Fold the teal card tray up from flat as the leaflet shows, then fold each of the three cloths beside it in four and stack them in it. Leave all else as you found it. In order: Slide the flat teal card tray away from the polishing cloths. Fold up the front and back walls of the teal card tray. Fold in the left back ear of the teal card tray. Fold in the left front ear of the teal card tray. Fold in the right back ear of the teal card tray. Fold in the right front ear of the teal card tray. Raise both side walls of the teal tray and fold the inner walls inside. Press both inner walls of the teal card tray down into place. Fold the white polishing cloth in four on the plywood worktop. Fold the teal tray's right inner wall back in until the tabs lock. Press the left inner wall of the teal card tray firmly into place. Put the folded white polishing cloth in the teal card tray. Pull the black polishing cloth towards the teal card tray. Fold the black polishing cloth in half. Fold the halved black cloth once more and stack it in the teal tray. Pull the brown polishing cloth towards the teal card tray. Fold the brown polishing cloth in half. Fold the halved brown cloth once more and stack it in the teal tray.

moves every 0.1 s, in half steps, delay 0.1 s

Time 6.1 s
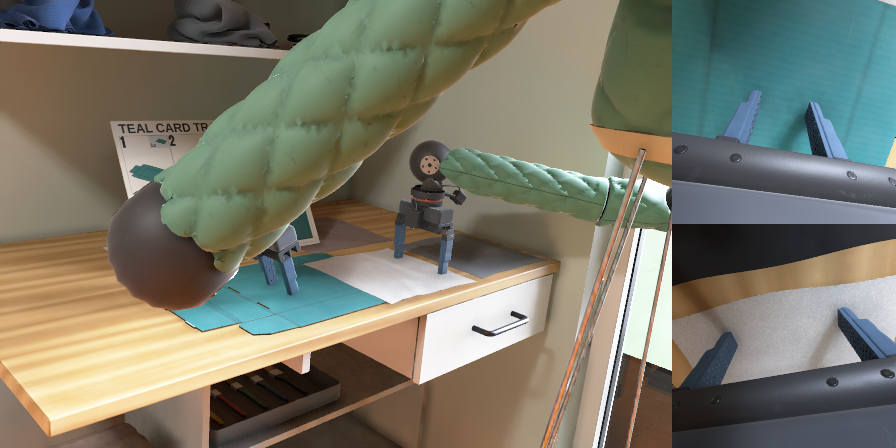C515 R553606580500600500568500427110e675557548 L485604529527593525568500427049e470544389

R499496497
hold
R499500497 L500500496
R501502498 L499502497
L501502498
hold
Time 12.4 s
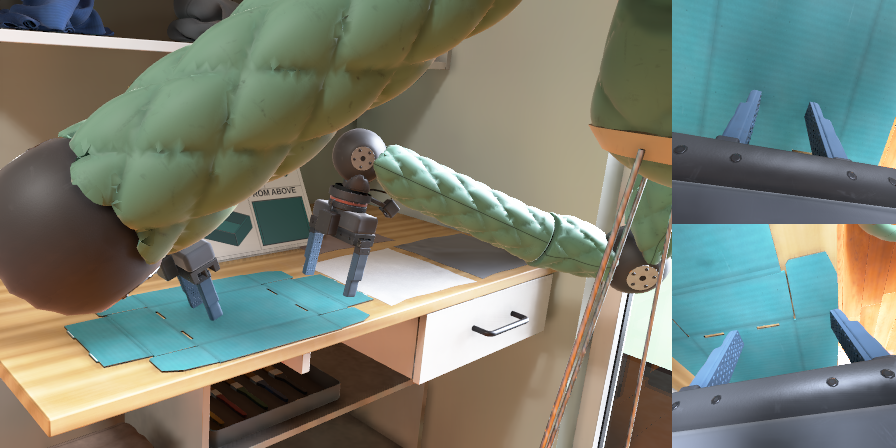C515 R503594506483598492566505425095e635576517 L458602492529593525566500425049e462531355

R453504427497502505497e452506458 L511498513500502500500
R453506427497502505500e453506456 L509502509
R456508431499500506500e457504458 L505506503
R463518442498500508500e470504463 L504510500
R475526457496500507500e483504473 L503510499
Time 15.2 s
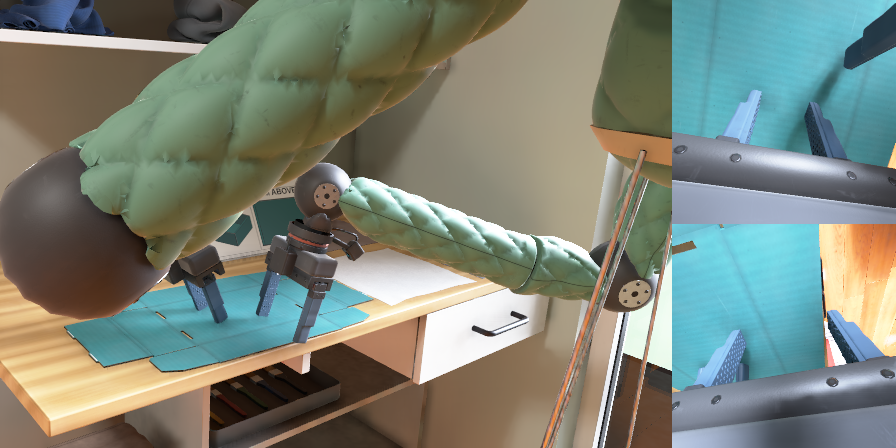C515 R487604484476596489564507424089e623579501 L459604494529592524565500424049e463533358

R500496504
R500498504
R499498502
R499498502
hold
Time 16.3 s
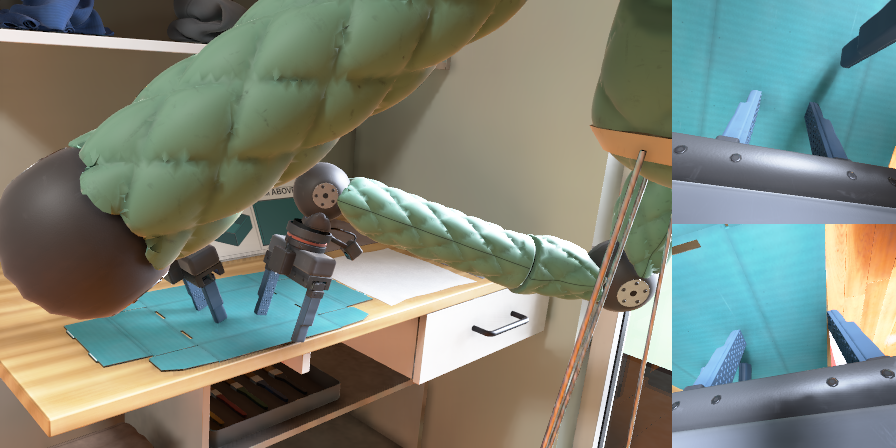C515 R486604485475596489564508424090e623578502 L459604494529592525565500424049e463533358

R501484503505500503500
R501484503504500505500
R502486501504500505500
R502484501504500505500
R499484502505500503500
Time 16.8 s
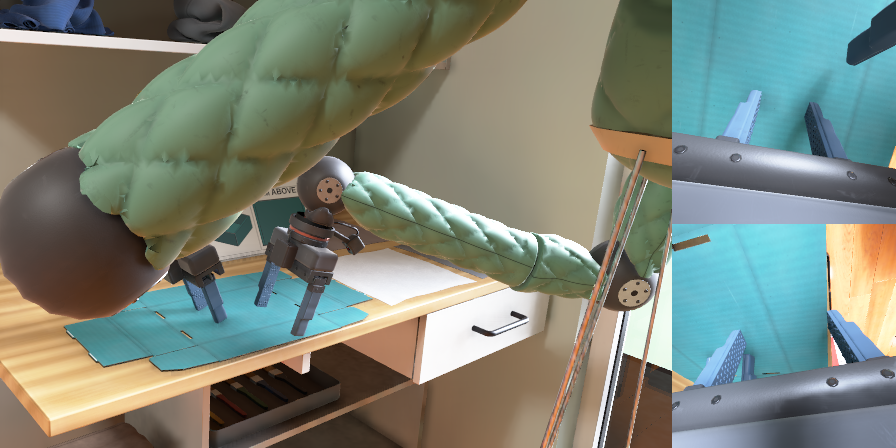C515 R486601485473596492564512424089e623578502 L459604494529592525565500424049e463533358

R499484502504500502500e491496509
R499486502503500504500e493496510
R501488503503500504500
R504492502504500502500
R502492501
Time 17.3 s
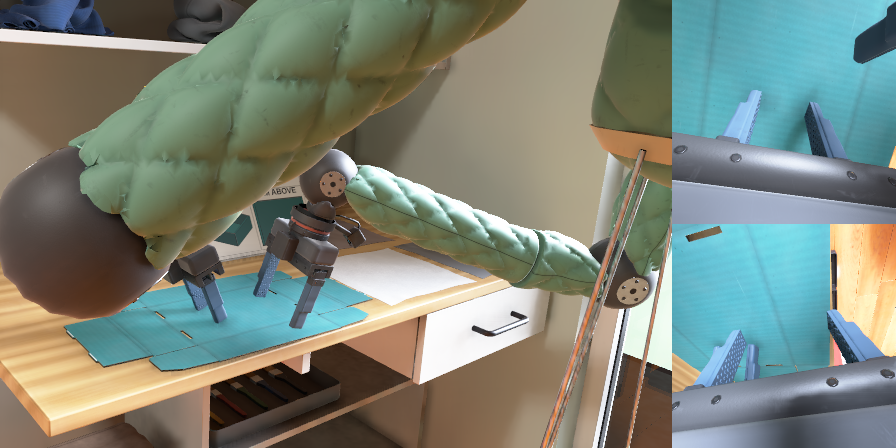C515 R485598486470595495564517425089e623578503 L459604494529592525565500424049e463533358

R502494501
hold
hold
hold
R506504497498500499500
R508508493495500497500
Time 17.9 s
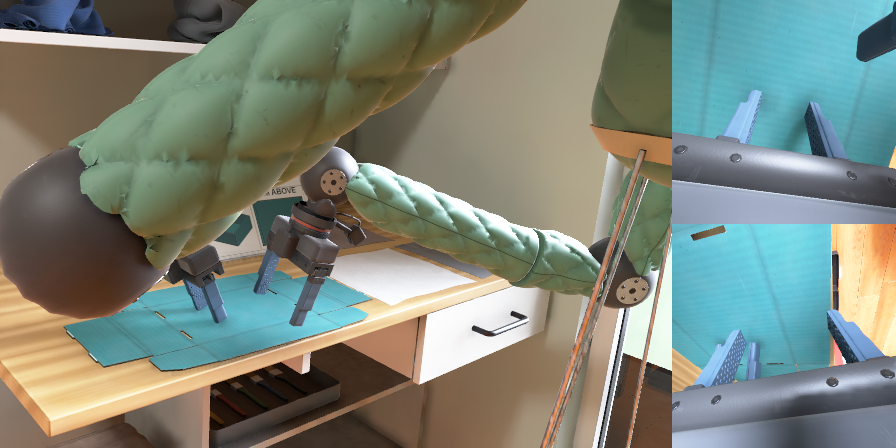C515 R485597486470595497564518425089e623578504 L459604494529592525565500424049e463533358

R509514491493500496500
R508516493492500493500 L505508498
R507520495492500493500
R504520497494500494500
R503516499495500497500
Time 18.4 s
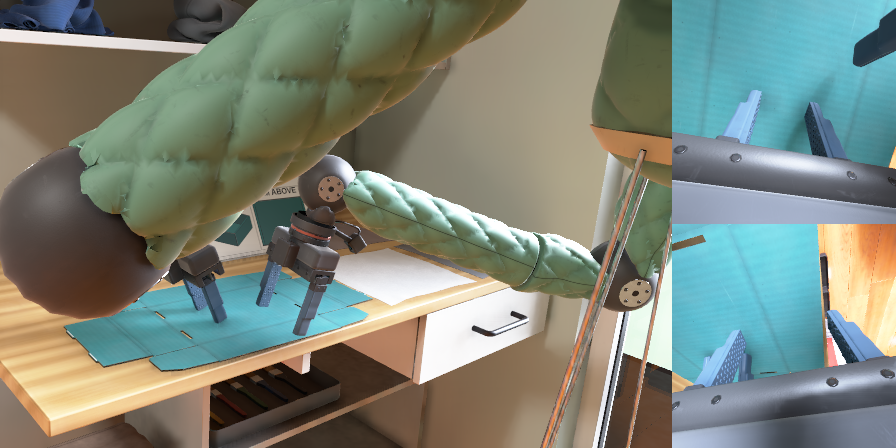C515 R487601484474596491564510424089e623578501 L459604494529592525565500424049e463533358

R502512501496500498500 L505510498
R502506501
hold
hold
R498498504e488496509
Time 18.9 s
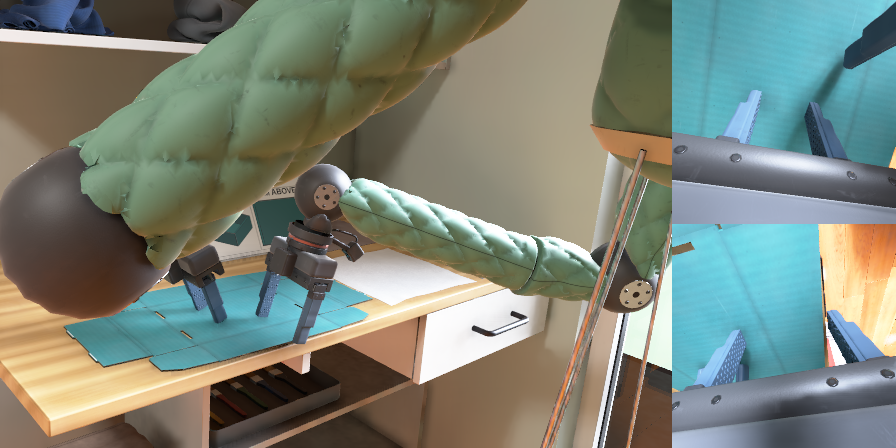C515 R487605484476596488564507424089e623579501 L459604494529592525565500424049e463533358

R497498505
R498496508
R499496506
R498494504502500501500
R498492504505500503500
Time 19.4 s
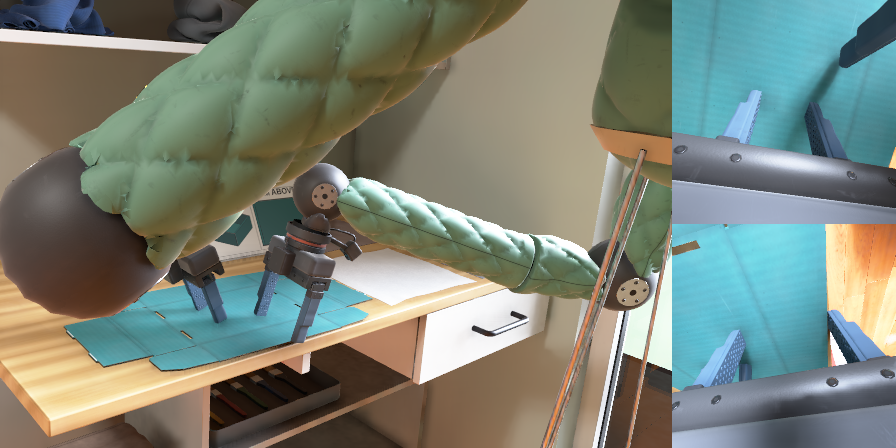C515 R486605485476596488565507424090e622578502 L459604494529592525565500424049e463533358

R498488504508500507500
R498484504510500510500
R500482504512500511500 L505510498
R500482504514502512500
R498486504509502509500
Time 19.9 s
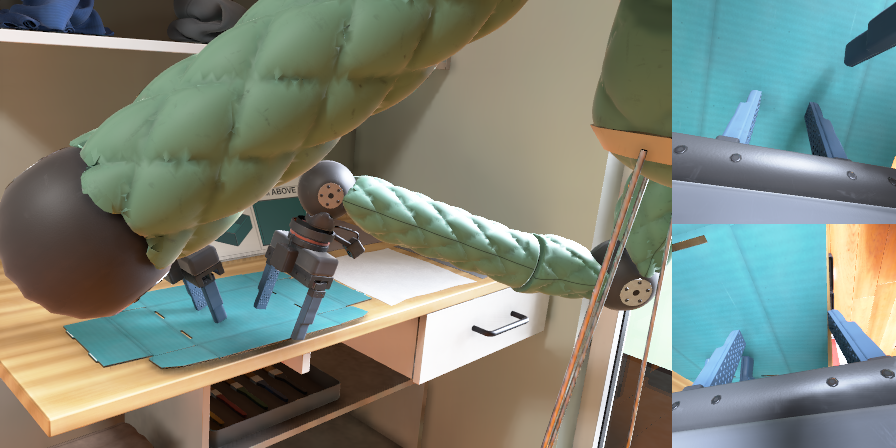C515 R486602485471596495564516425090e624578503 L459604495529592525565500424049e463533358

hold
hold
R501496503
hold
R501490503504500505500
R501484503508500507500
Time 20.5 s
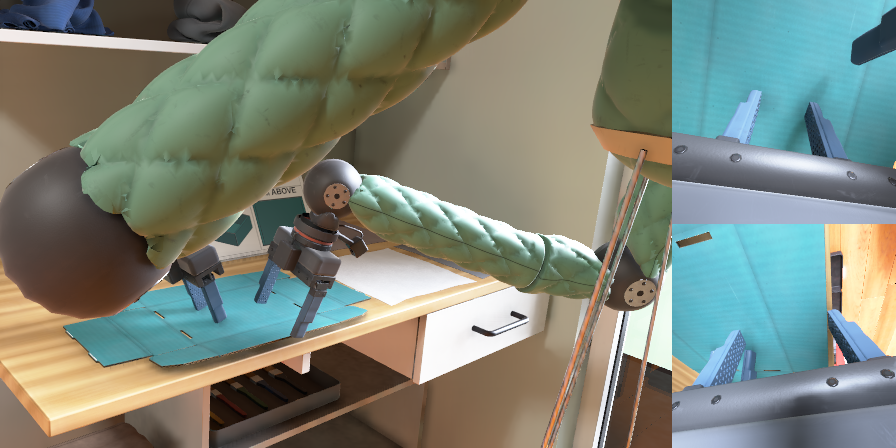C515 R486601485468595498563520425090e625578503 L459604495529592525565500424049e463533358

R501480503509500509500
R501480503510500510500e501498512
R499478502510500510500e498498512
R498476504510500510500e497498510
R498476504510500510500e498498508
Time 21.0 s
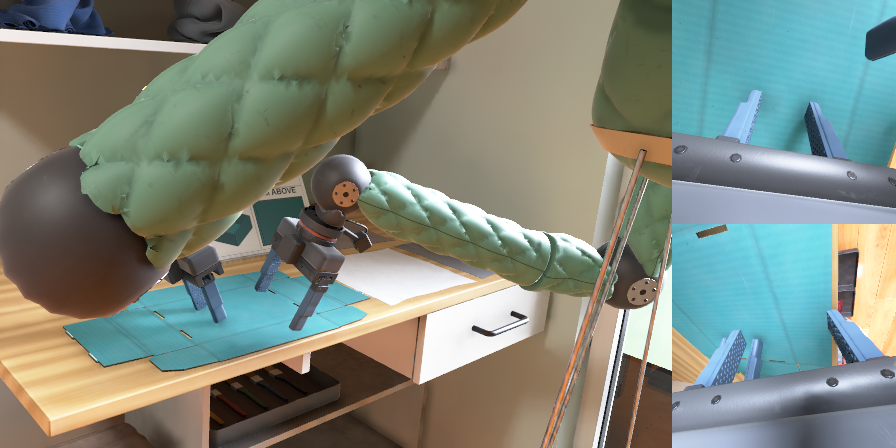C515 R485597486461592506562531427089e627578505 L459604495529592525565500424049e463533358

R500476504511500508500
R498478508510500507500
R495478509508500507500
R495482509
R496486507
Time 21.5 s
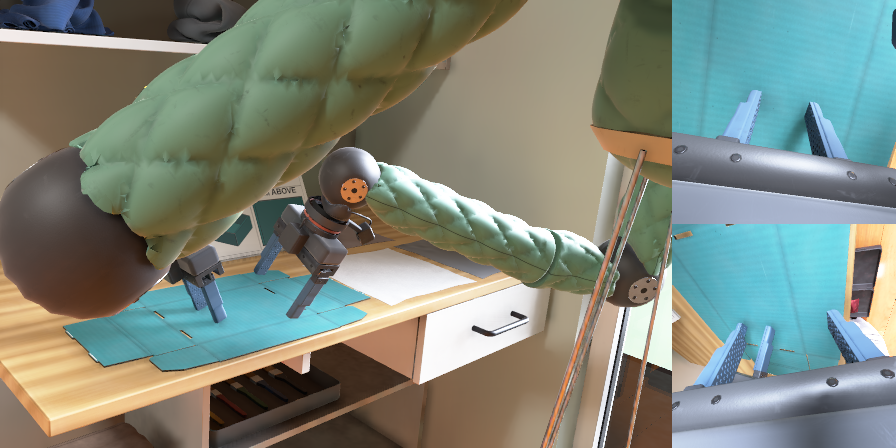C515 R484591487454588514559542431089e627578506 L459604495529592525565500424049e463533358

R496490507
R497492505
hold
hold
hold
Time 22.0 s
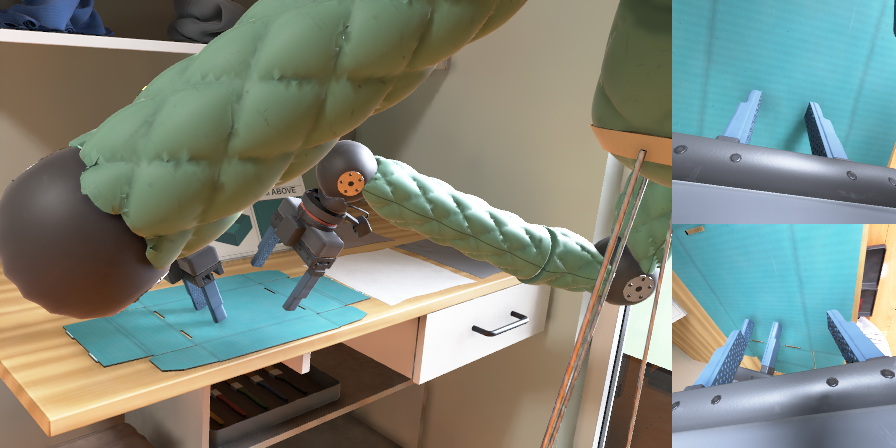C515 R483589489454588514559542431089e626578507 L459604495529592525565500424049e463533358

R510502499499502497500
R515506497498502495494
R521512495496502491500e495500497
R524516493494504485493e493500496
R527522492493504483500
R526522494493504483495
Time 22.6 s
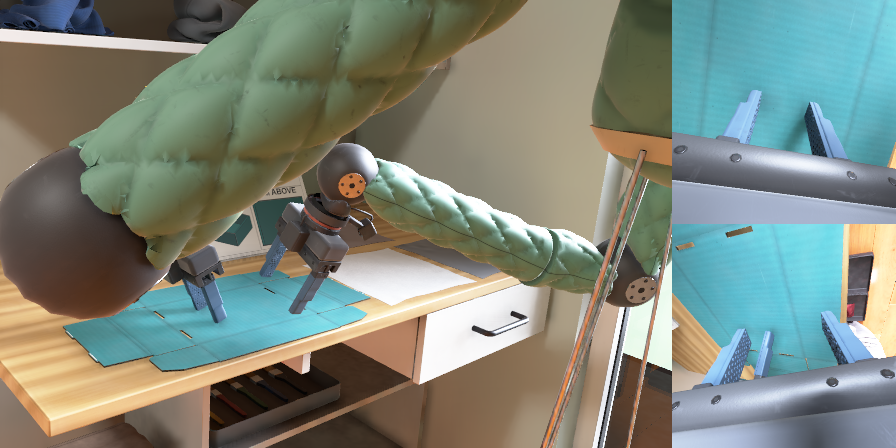C515 R487593487462592513560535428077e626578505 L459604495529593525565500424049e463533358

R523522494493504483500
R517520493493506483500
R514522496494506481500
R511522497496504482500
R507520499496504482500
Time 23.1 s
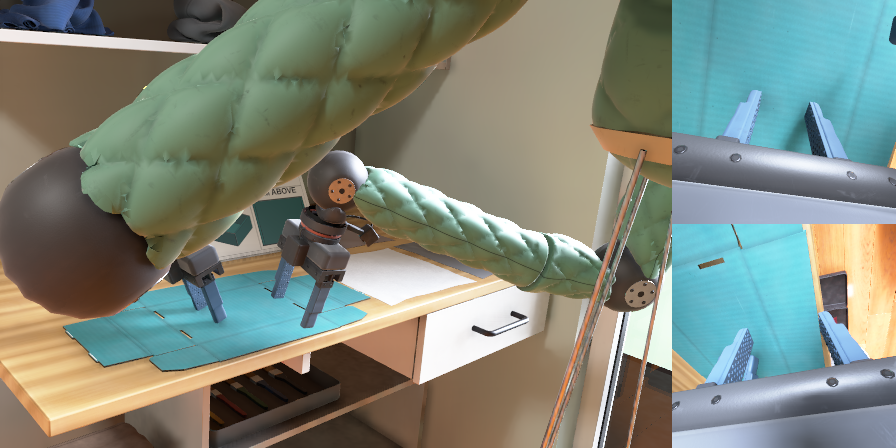C515 R491599486476597509561522424072e624579502 L459604495529592525565500424049e463533358

R504518500496504482497e465494497
R503518499498502483500
R503516499499502486500
R503510499497502489500
R502506501498502492500
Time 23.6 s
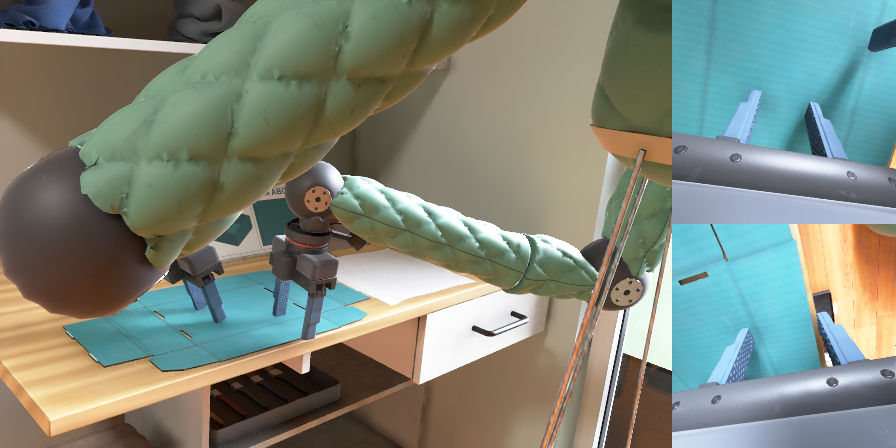C515 R492604486492599507562510422069e618578500 L459604495529592525565500424049e463533358

hold
hold
hold
R501498503
R497498505
R497498505
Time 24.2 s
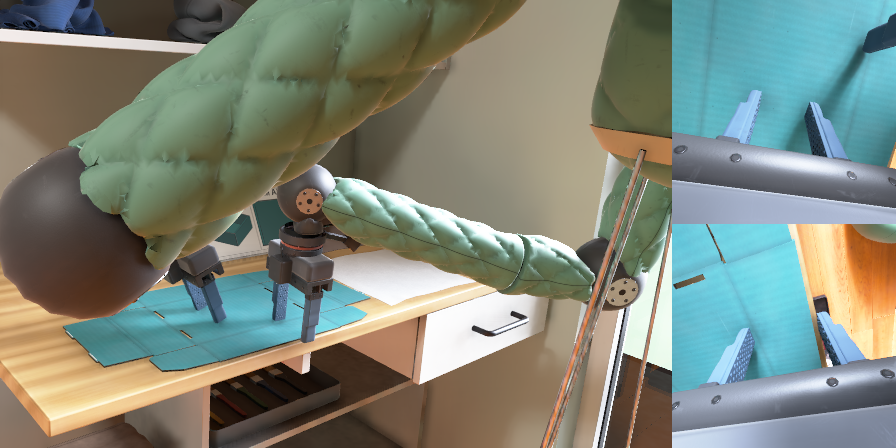C515 R492605486496600506561507421069e616577499 L459604495529592525565500424049e463533358

R498498504499500502500
R501498503494500506500
R501496503492498511500
R501496503490498515500
R501496503489498517500
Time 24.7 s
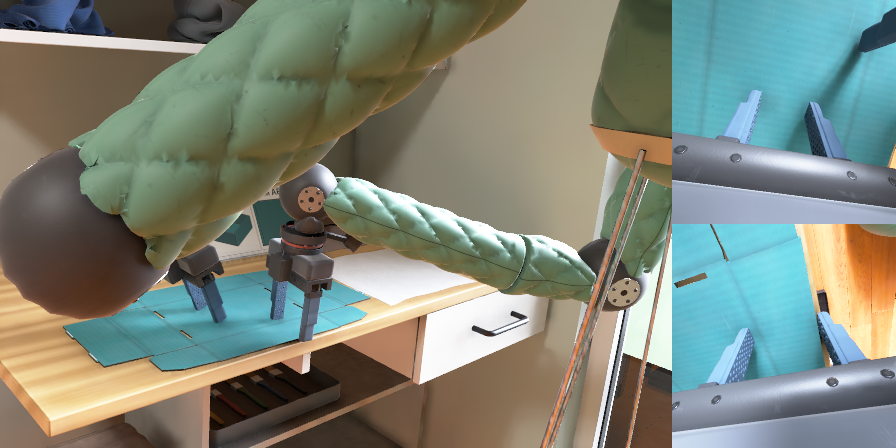C515 R491605487492600502562507422070e618578499 L459604495529592525565500424049e463533358

R501496503489500517500e522504505
R501496503490500515500
R501496503490498515500
R501496503489498517500
R501494503490498518500
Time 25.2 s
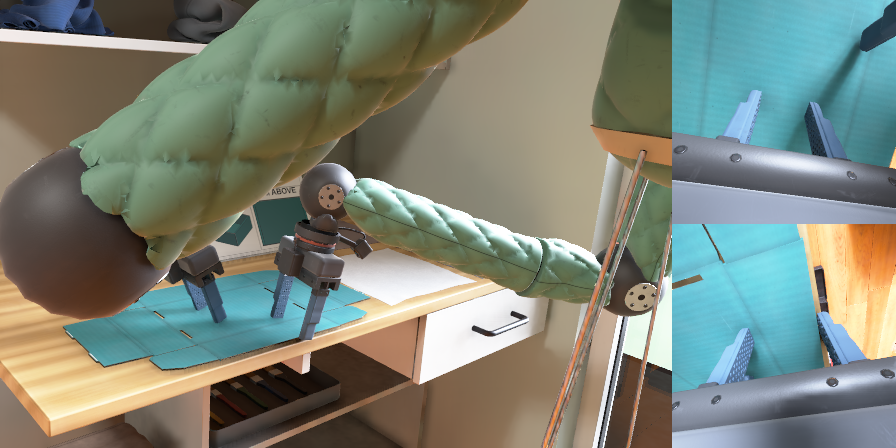C515 R491605487479597491562507422070e626579499 L459604495529593525565500424049e463533358

R499494502492498519500
R499494502494496519500
R500492504496496520500
R500490504504496518500
R499488502510496515500
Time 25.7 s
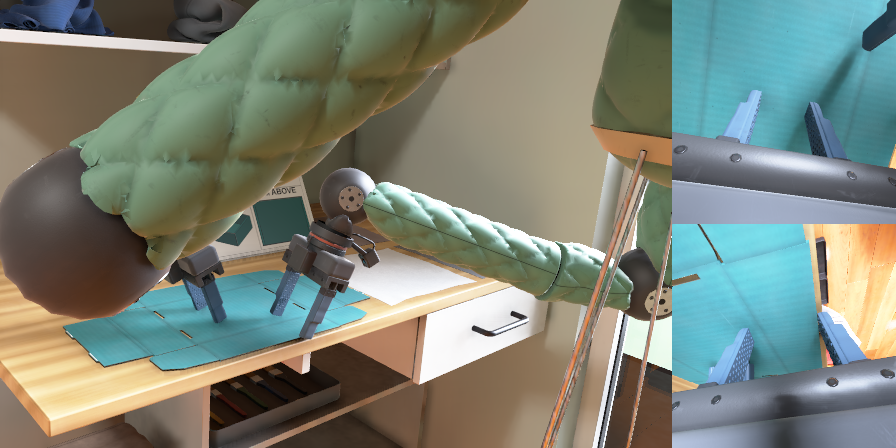C515 R491604487464592484563511423071e634580498 L459604495529592525565500424049e463533358

R499490502509498509500
hold
L505510498500502500500
hold
hold
R499492502508498507500
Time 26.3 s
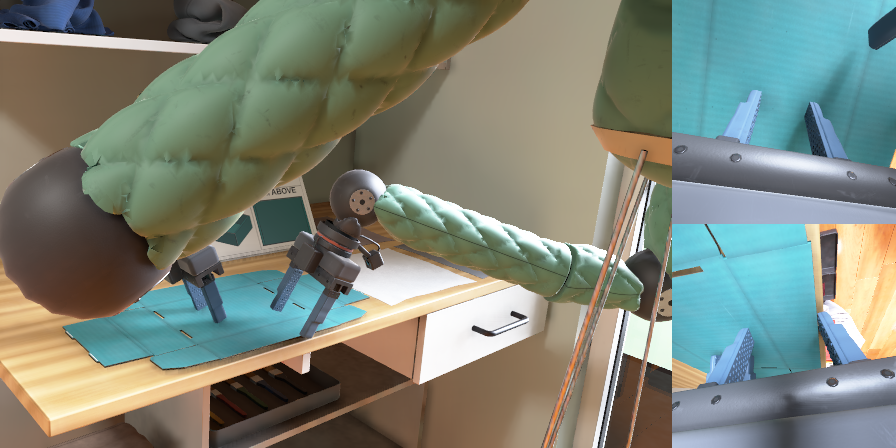C515 R490603487458590487563519425071e637581499 L459604495529592525565500424049e463533358

R500490500514496512500e509498512
R501488498516498516500e517498511
R503488499516500516500
R503488499518500517500
R503490499518500517500
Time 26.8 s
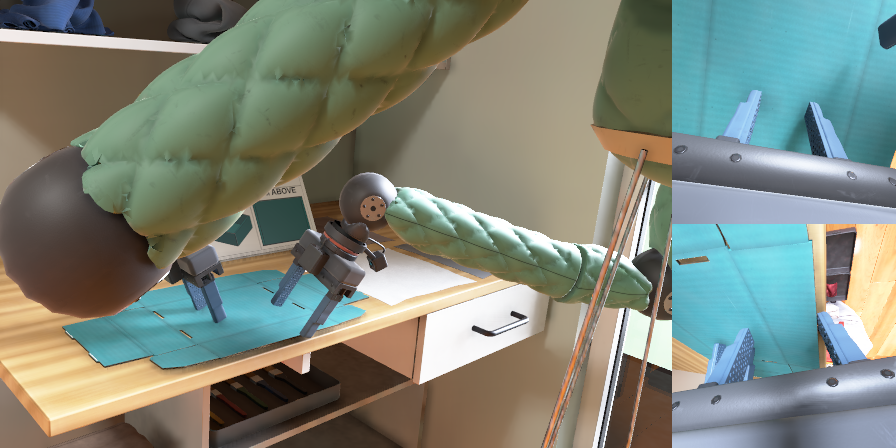C515 R491601486450587496562532429071e641580500 L459604495529592525565500424049e463533358

R503490499518500517500
R504490497518500517500
R504490497516500516500
R503488499515500515500
R503488499510500510500e508500502
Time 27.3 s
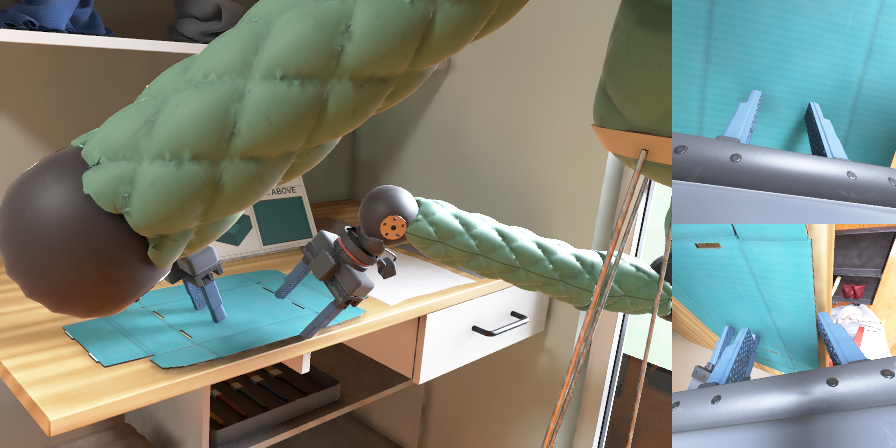C515 R491599486439578509556552436070e648581498 L458604495529592525565500424049e463533358

R503492499507500508500e503498506
R502494501e500500504
R502496501
hold
hold
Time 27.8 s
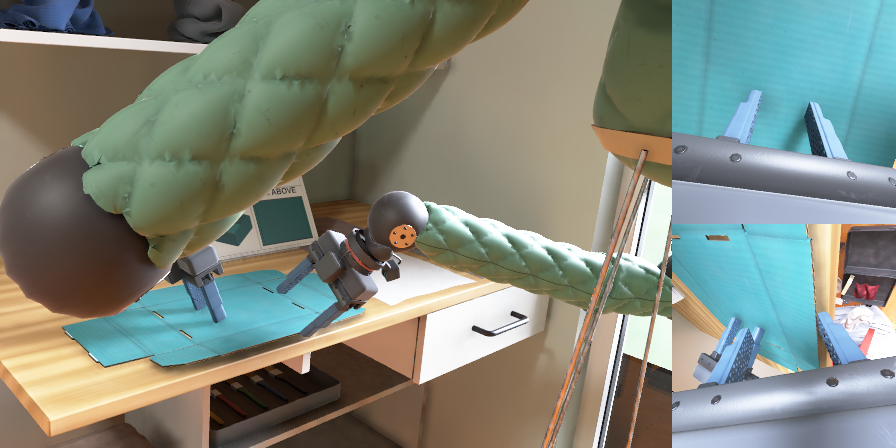C515 R491598485434574513553559439070e650581498 L458604495529592525565500424048e463533358

R502494501504500502500
R502490501506500506500
R502488501507500508500
R501488503507500508500
R501488503506500506500
R498486504504500505500
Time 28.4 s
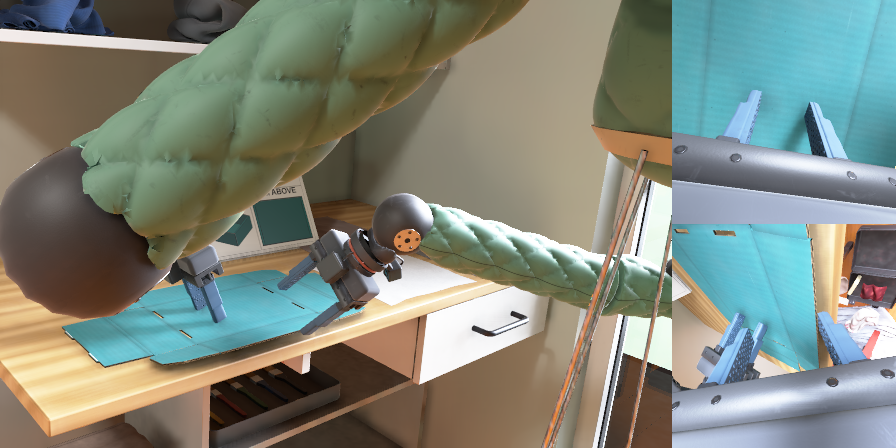C515 R491597485431571517551563442071e652581497 L458604495529592525565500424048e463533358

R498486504504500505500
R497486505504500505500
R497486505
R498490504
hold
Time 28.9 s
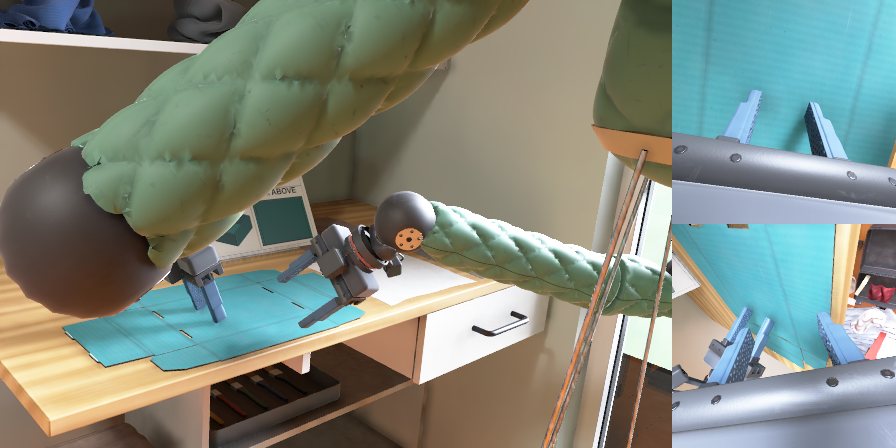C515 R491594486429568519549567444069e652581497 L458604495529592525565500424048e463533358

hold
hold
hold
R501498498500502496500 L506500497
R496500495499502490500e470500502 L506492497499500502503
R490500493494502485500 L504482500496500503500
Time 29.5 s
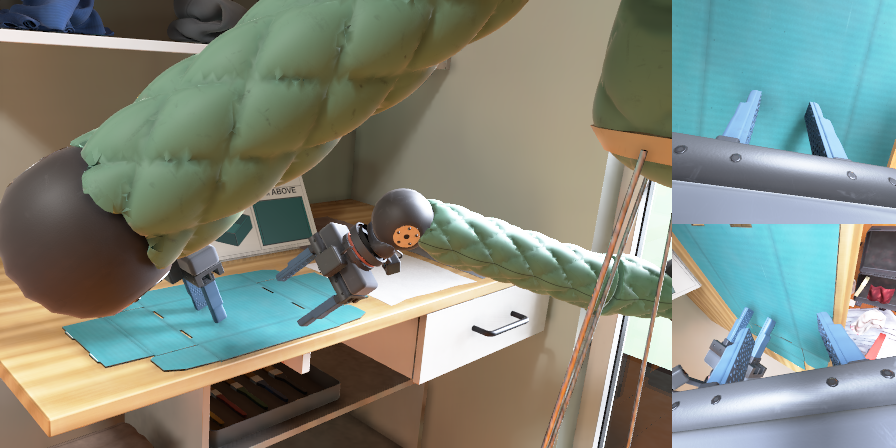C515 R490594486431569520550566444069e651581496 L459604494529592525565500424049e463533358

R489500492493504480500 L499476506493500505504
R490502490494506478500 L493480521491500509500
R491502491493506476500 L486486534490500510500
R491504491491504475500e436498488 L484490542488500509500
R491504491493504476500e436496493 L483492543489498508505
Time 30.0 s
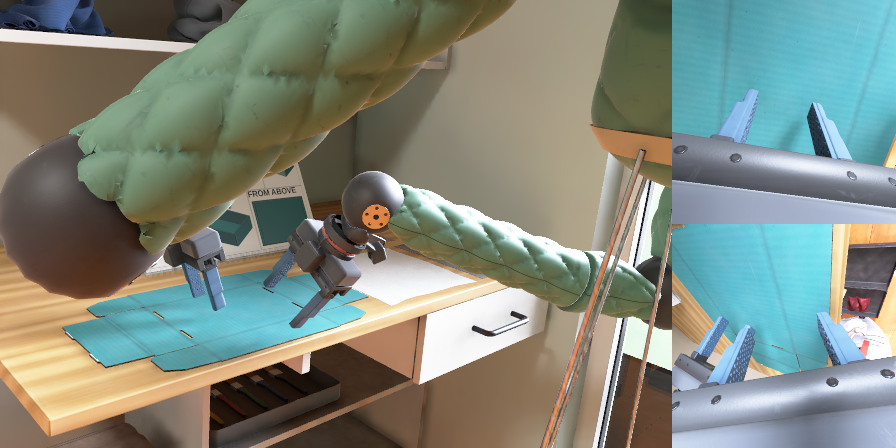C515 R487595484446583517559551438069e639581493 L456601499523596518565499424055e461531364

R495506493493504476500 L484494542491498509500
R496504491493506476500 L484496542491500509503
R497504494493506476500 L484496542490500510500
R498504492491504475500 L484496542490500510500
R501508494491504475500 L484498542491500509500
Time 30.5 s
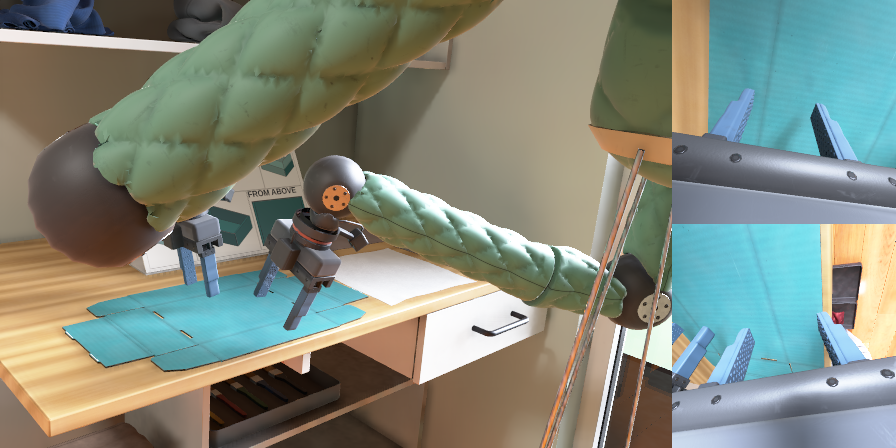C515 R484597482467594513566532432069e625581489 L451600511515598509566497425063e459531380

R502506496493506476500e446490491 L483500541489498508505
R503508495493506476500 L482500542488498509500
R504508497493506476500 L485502540490500510500
R506510497494504478500 L488502530490500510500
R505510498496502482500 L493504517491498509500
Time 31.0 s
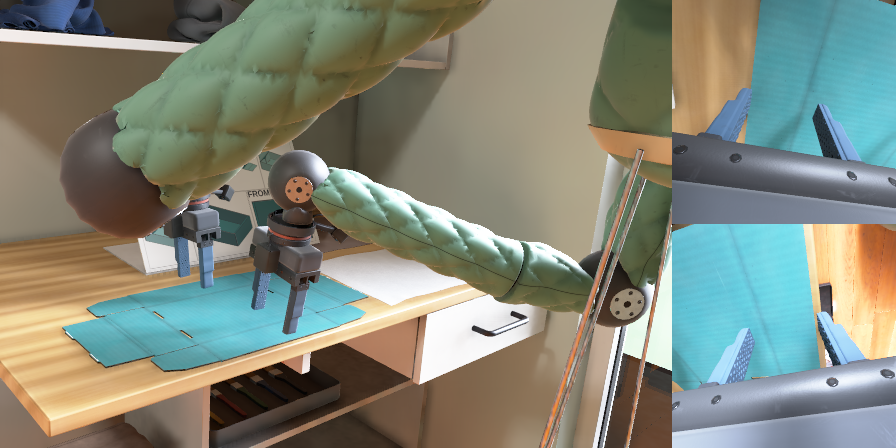C515 R484600481489599506567512427069e613579485 L446601522508600500566494425068e459529396

R505516498497502489500 L498508508494498506500
R503516499 L502512501498500504503
R504512500
hold
hold
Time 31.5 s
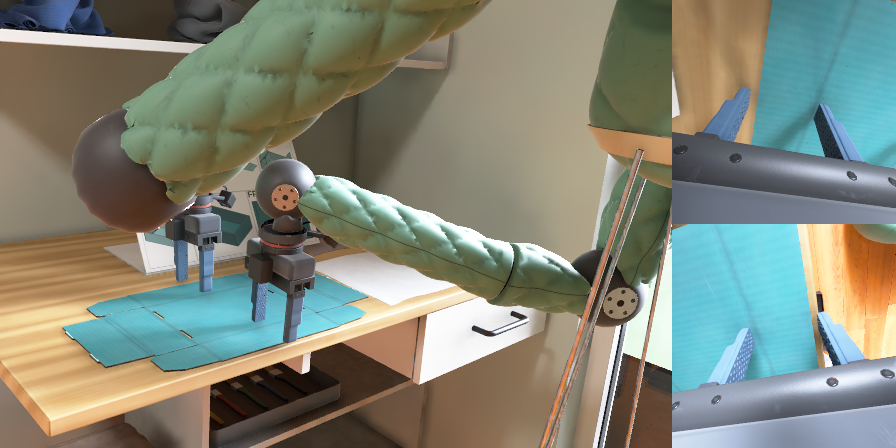C515 R485604481496600505567506426069e610578483 L446604523504600496567494426071e459529401

hold
L502498501
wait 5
L505496503
hold
hold
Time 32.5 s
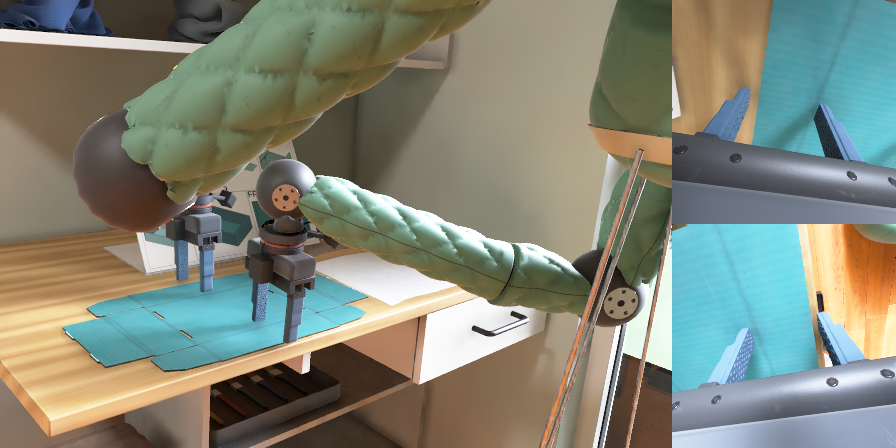C515 R485604481496600505567506426069e610578483 L446604523504600496567494426071e459529402

hold
R503502499 L505500496
R502504496 L506504494
R503506499 L506506494
R502504501e492498511 L504504497
R501502503e491496513 L505500498498498499500
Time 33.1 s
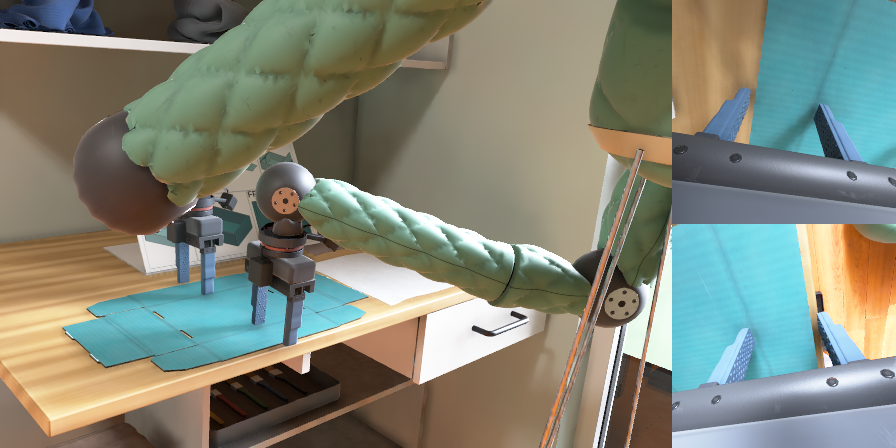C515 R485605480496600505567506426069e611578483 L446605523504600496567494426071e460530401

R498498504499498502500e489496508 L505498498
L505498498500500500500
hold
hold
hold
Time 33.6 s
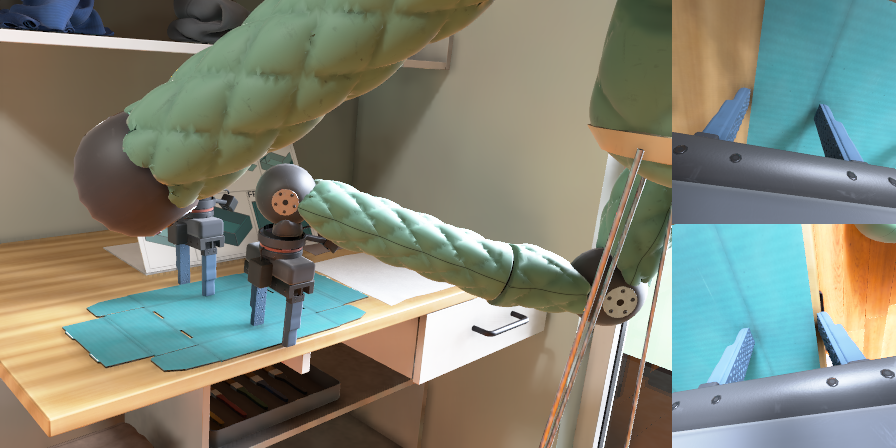C515 R484606481496600504568506427069e610578485 L447605522504600496567494426071e460530401

R501498503 L504498497
R500498504 L506498497
R498498504 L507498495
R498498504
R501496503502500501500 L504496497498500499500
R501492503504500502500 L504492497496500498500
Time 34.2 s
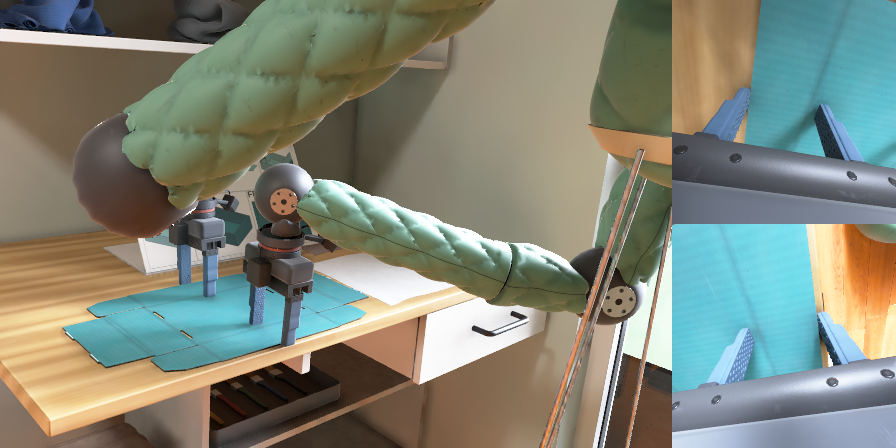C515 R484605481496600504568506427070e610578485 L447605522504600496567494426071e460530400

R501488503504500505500 L504488497496500495500
R501486503506500506500 L505486498494500494500
R501486503507500508500 L505486498492500493500
R501484503509500509500 L505484498492500493500
R501482503510500507500 L505482498492500493500
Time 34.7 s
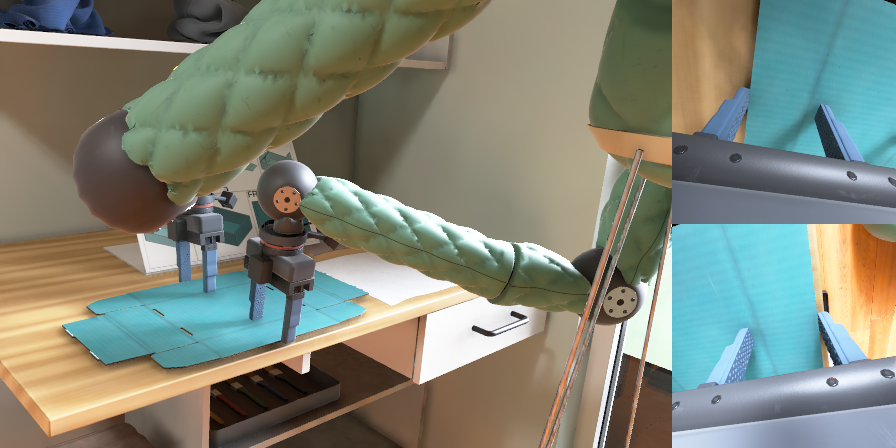C515 R484603481492599508567512427071e612578485 L447603521508599492567488427072e459529402

R500482504508500507500 L506482497492500493500
R499482506506500506500 L506482497492500493500
R499484506506500506500 L507484495494500494497
R496484507506502506500 L510486494496500495500
R496484507 L511486492494500494500
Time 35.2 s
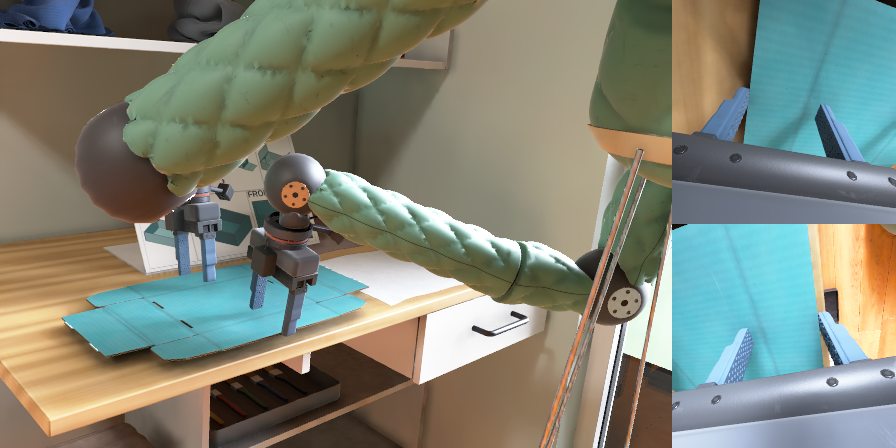C515 R484600481488598513567518428072e612578486 L447600521512598487567482428073e459528404

R495484509504500505507 L511486492
R494486511e488496518 L511488492495502497506
R495488513 L512492491
R495490513
L514498491
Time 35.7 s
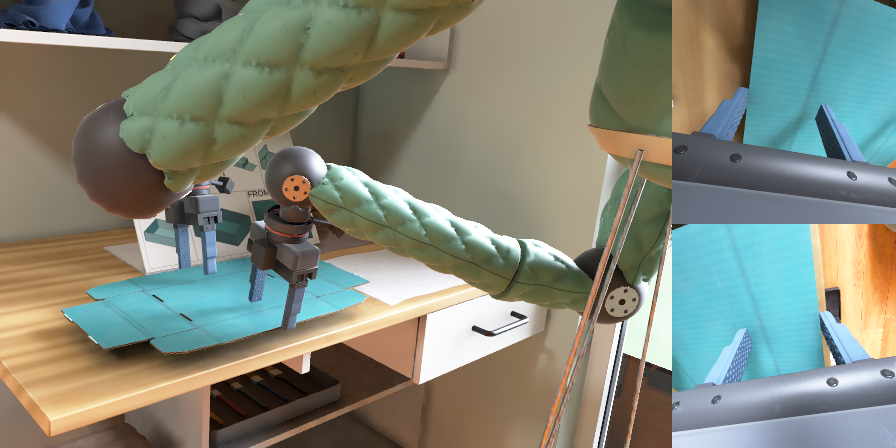C515 R484597481487598514567519428075e612578487 L447597521513598486566481427074e458527404

L514500491496500495500
hold
hold
R493498512499500502500 L512502491500500500500
R493498512495500497500 L514504491504500505500
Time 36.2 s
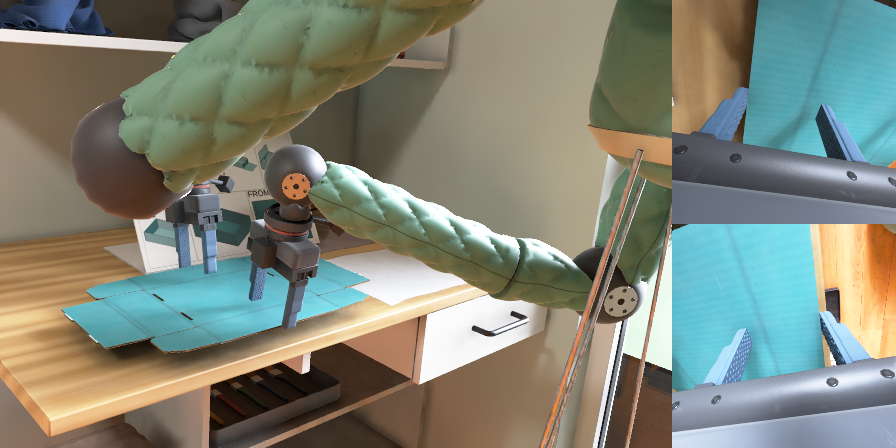C515 R484597482488598514567518428075e611578487 L448596521513598487566482428075e458527404

R494498511494500494500 L515506490506500506500
R494498511496500495500 L513506489504500505500
R494500511494500494500 L513506489506500506500
R493500512494502494500 L514506491506502506500
R493498512495502497500 L514506491504502505500
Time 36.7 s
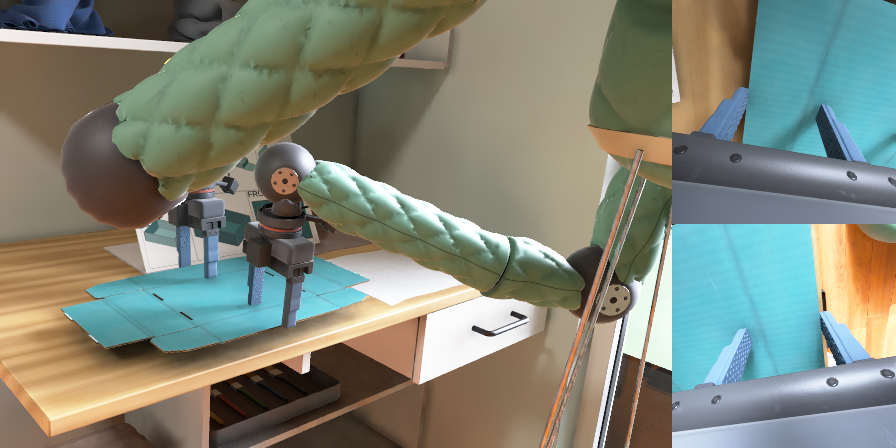C515 R483598481497600504568505427075e607577484 L448597521504600497568495427075e458528397

R495498513496500498500 L514504491503500504500
R495498513496500498500 L512504491503500504500e500500496
R493496512496500498500 L512504491504500502500
R493496512498500499500 L513504489502500501500
R494498511498500499500 L515504490502500501500
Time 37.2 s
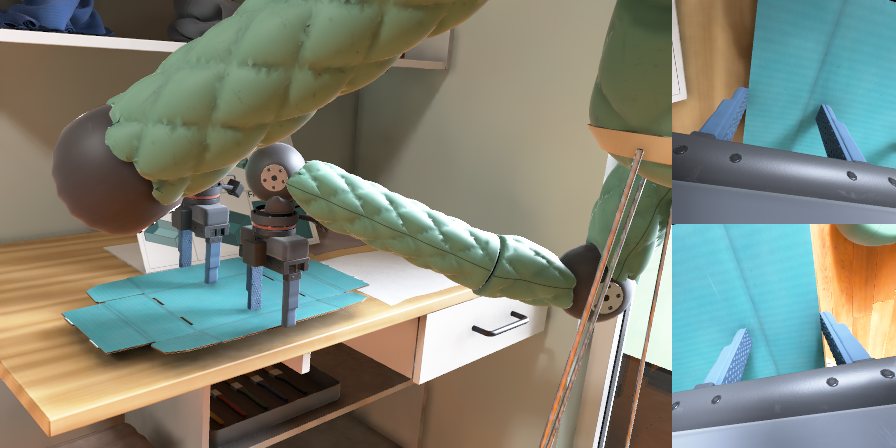C515 R483599482502600497568497426075e605576483 L448598521498600503568503426075e457528394

R494498511498500499500 L514502491501500503500
R495496509498500499500 L513502493501502503500
R498496508
hold
hold
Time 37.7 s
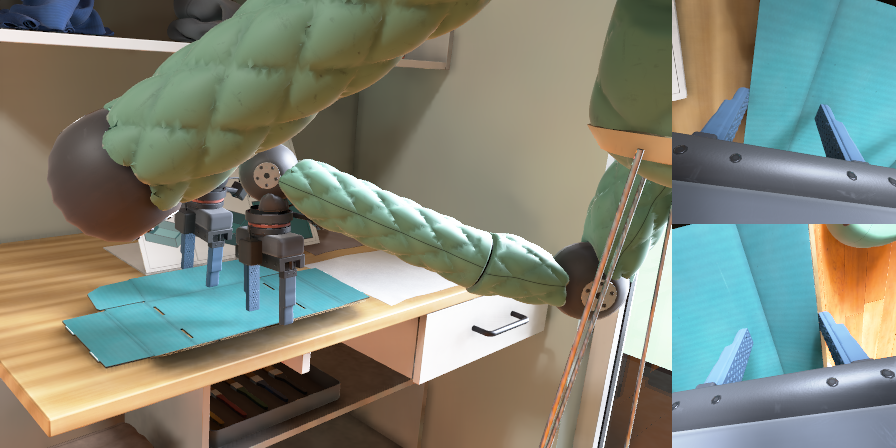C515 R483599482505600494568492427073e603576483 L448599520494600506567508426073e458529392

R498494508506500506500 L508496493494500494500
R497490510510500510500 L511492492490500490500
R496486512516500513500e504500522 L512488491485500485500
R496484512516502516490e505500525 L514486491484500484490
R494486511516500516500 L512486491483500486500
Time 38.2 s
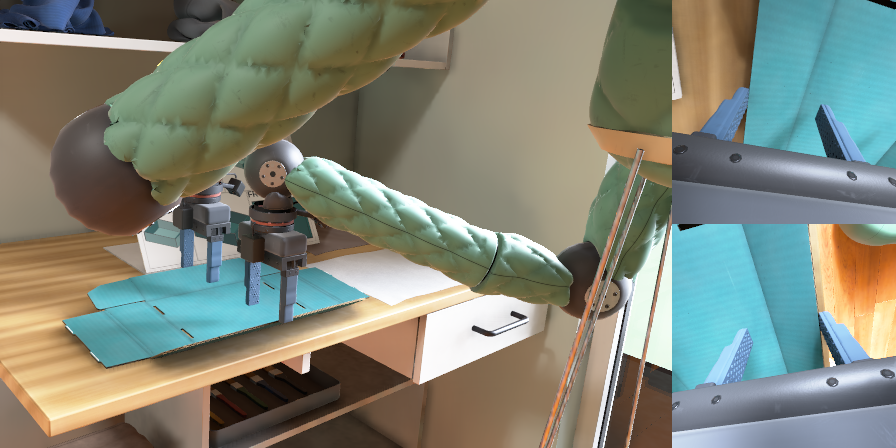C515 R482597483500600500568500426074e604576484 L449597520501600500568499426074e457528394

R494486511516500516500 L514486491483500486489
R499488506516500513496 L507484495484500487500
R501484503512500511491 L505484496488500489494
R499486502509500509500 L507486495491500491500
R497490505507500508494 L507488495493500492494
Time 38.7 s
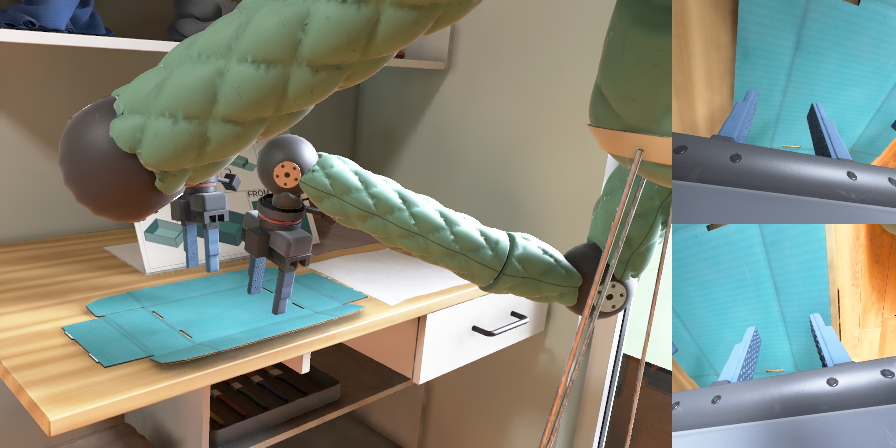C515 R481594485488599513567517427054e608577488 L450594518512599487567483427054e457527400

R496492507 L508490493
R495494509502500501494 L510494494498500499494
R495496509 L511496492
R495498509500500500494 L511498492500500500494
R496498507 L508498493
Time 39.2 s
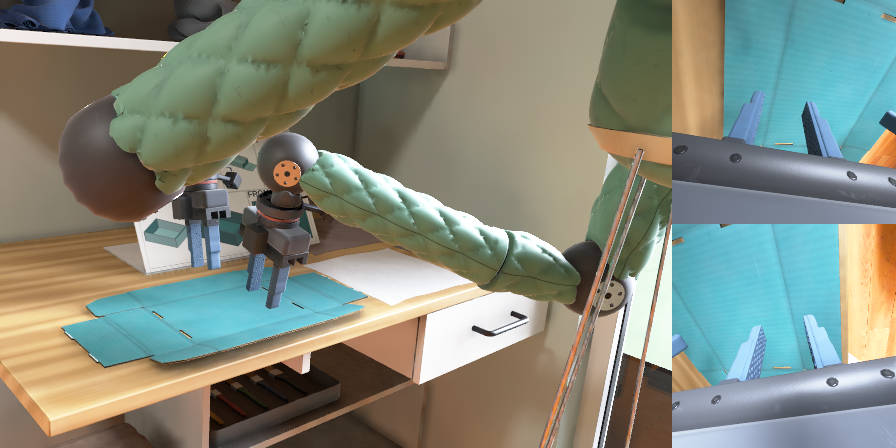C515 R479593487486598515566521428037e607577489 L452593516514598485566479428036e457526400

R497498505 L507500495
hold
hold
R503498499500500500496 L503496499499500502496
hold
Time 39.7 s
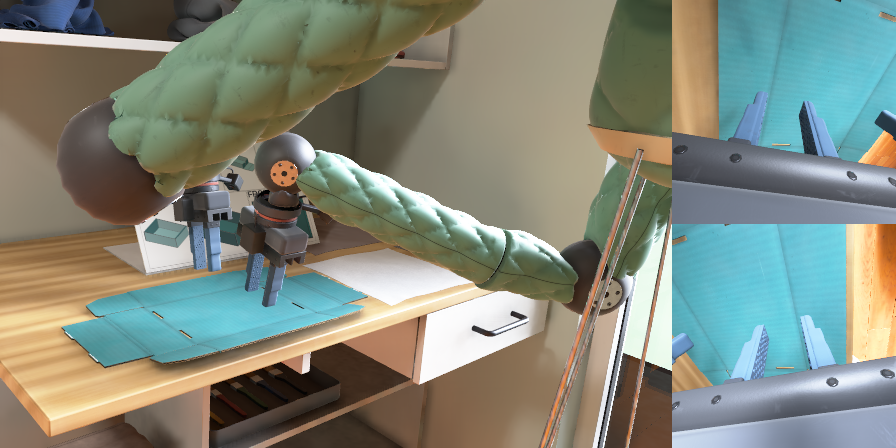C515 R478593487486598515566521428033e607577490 L453594515514598485566479428032e457527399

R502498501
hold
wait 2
R513498489502500501505 L493498512500500500505
R527500476502500501515e512504495 L480500525502500501514
R536504467e521506491 L472506535504500502500
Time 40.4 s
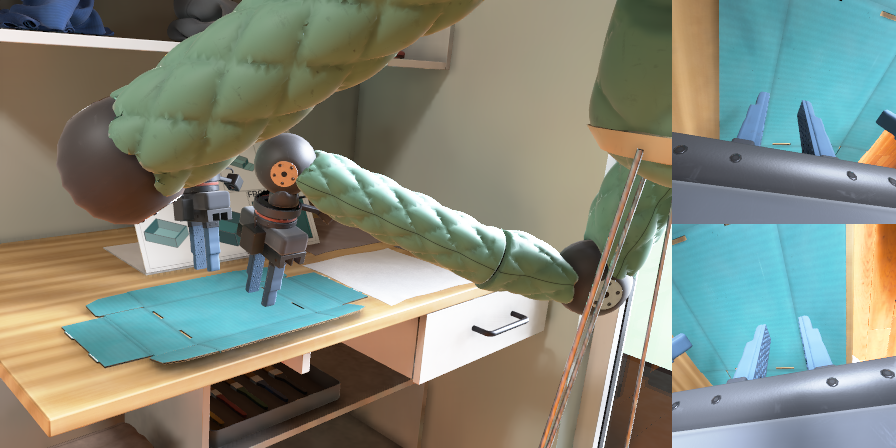C515 R479594487486598516566521428032e607577489 L452594516514598485566479428032e457527400

R534508466499500502508e521508486 L469512536504500505522
R528524470e519506485 L475526530504500505500
R518536483e514504491 L485538519504500505500
R509536491e506502497 L493538508
R504530497 L499532502
